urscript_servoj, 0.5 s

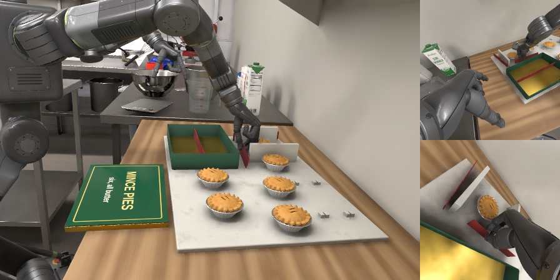R joints -61 132 31 92 73 -52 80, 511 -422 35, -21 -7 -98, 83 -54 -14, 0, tips 15 44 124, 23 54 125, 6 54 125, -10 41 57, -21 41 53. L joints 77 24 -63 98 75 -69 43, 473 -54 200, -24 -35 -91, -83 56 1, 72, tips 16 12 123, 16 -106 124, 6 -44 75, -10 -40 66, -22 -39 60. Torso joints 316. Base. Camera -175 -1083 375, 61 72 -33, 78 -62 7
servoj([-1.0587, 2.3089, 0.5329, 1.6013, 1.2785, -0.9119, 1.3927]) # right
rq_move(255) # right
set_thumb([0.015, 0.044, 0.124]) # right
set_index([0.023, 0.054, 0.125]) # right
set_middle([0.006, 0.054, 0.125]) # right
set_ring([-0.010, 0.041, 0.057]) # right
set_little([-0.021, 0.041, 0.053]) # right
servoj([1.3464, 0.4143, -1.0928, 1.7034, 1.3112, -1.2100, 0.7502]) # left
rq_move(65) # left
set_thumb([0.016, 0.012, 0.123]) # left
set_index([0.016, -0.106, 0.124]) # left
set_middle([0.006, -0.044, 0.075]) # left
set_ring([-0.010, -0.040, 0.066]) # left
set_little([-0.022, -0.039, 0.060]) # left
set_torso([0.316])
set_base([0.000, 0.000, 0.0000])

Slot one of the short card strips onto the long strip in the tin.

servoj([-0.9378, 2.2849, 0.5357, 1.6396, 1.3495, -0.9901, 1.3130]) # right
set_thumb([0.016, 0.055, 0.120]) # right
set_index([0.023, 0.048, 0.123]) # right
set_middle([0.005, 0.048, 0.122]) # right
set_ring([-0.010, 0.043, 0.055]) # right
set_little([-0.021, 0.042, 0.051]) # right
servoj([1.3464, 0.4147, -1.0927, 1.7042, 1.3111, -1.2100, 0.7506]) # left
set_thumb([0.015, 0.012, 0.123]) # left
set_ring([-0.010, -0.040, 0.067]) # left
set_little([-0.021, -0.039, 0.060]) # left
set_base([0.000, 0.000, -0.0001])
